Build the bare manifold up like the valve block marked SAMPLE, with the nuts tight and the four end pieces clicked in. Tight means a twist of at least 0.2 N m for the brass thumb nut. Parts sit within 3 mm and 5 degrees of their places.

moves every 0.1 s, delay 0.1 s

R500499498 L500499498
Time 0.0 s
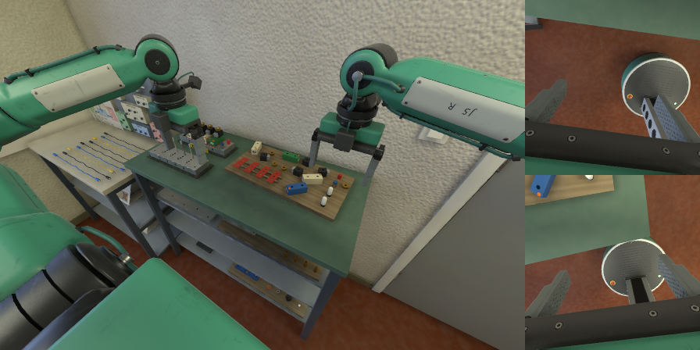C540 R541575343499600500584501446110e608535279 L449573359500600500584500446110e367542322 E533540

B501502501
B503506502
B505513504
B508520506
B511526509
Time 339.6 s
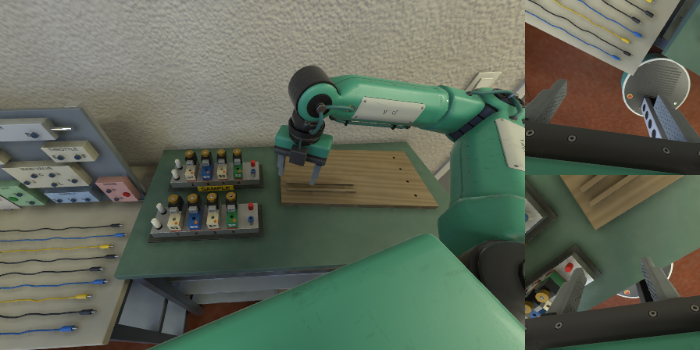C549 R519597335500600499593500464070e610559341 L365572270500600500594500534110e345541182 E480549

hold
hold
hold
hold
hold
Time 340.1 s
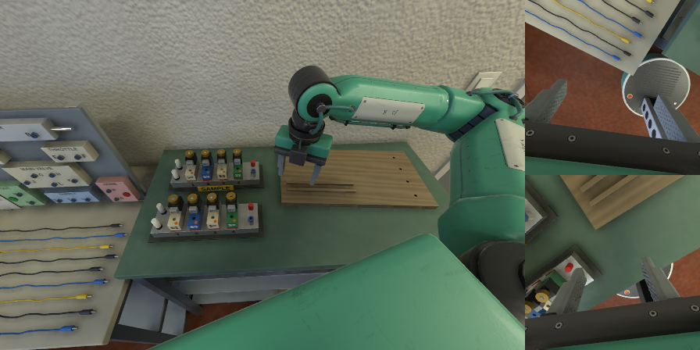C549 R519597335500600499593500464070e610559341 L365572270500600500594500534110e345541182 E480549

done
